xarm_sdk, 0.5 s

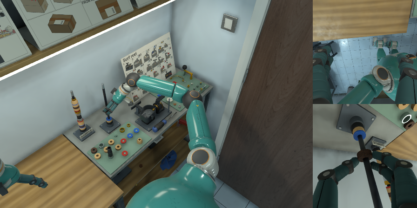R 680 -161 131, 33 54 -78, -68 70 19, 22, tips 0 -20 145, 12 22 147, -12 17 146. L 293 328 396, 0 0 -100, 0 -100 0, 126, tips 0 75 145, 12 -74 147, -12 -74 147. Base. Camera -176 228 1058, 55 -46 -70, -64 -77 1
right.set_servo_cartesian([680.2, -160.7, 131.4, 166.0, 36.7, -144.3])
right.set_gripper_position(149)
right.move_thumb(0.0, -19.9, 145.1)
right.move_index(11.5, 21.6, 147.0)
right.move_middle(-11.5, 16.8, 145.6)
left.set_servo_cartesian([292.7, 327.9, 395.8, 180.0, 0.0, 0.0])
left.set_gripper_position(850)
left.move_thumb(0.0, 75.1, 145.4)
left.move_index(11.5, -74.1, 146.5)
left.move_middle(-11.5, -74.1, 146.5)
base.move(0.0, 0.0, 0.0)

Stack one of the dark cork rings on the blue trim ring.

right.set_servo_cartesian([681.0, -161.1, 84.2, 166.1, 36.2, -144.2])
right.set_gripper_position(127)
right.move_thumb(0.0, -19.0, 145.1)
right.move_index(11.5, 19.4, 147.0)
right.move_middle(-11.5, 16.6, 145.8)
left.set_servo_cartesian([292.6, 327.7, 396.1, 180.0, 0.0, 0.0])
